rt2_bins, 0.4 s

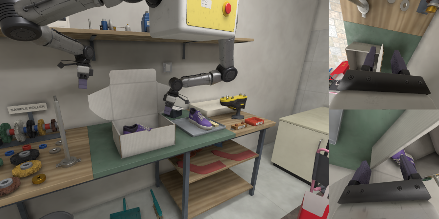R 298 -112 177, 20 18 -96, -67 75 0, 74. L 484 323 358, 4 17 -99, 98 -20 0, 40. Base. Camera -480 517 499, 75 -58 -30, -61 -79 -1

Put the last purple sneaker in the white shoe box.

0 110 38 119 127 127 57 56 128 128 128 128 128 128 146 128 128 128
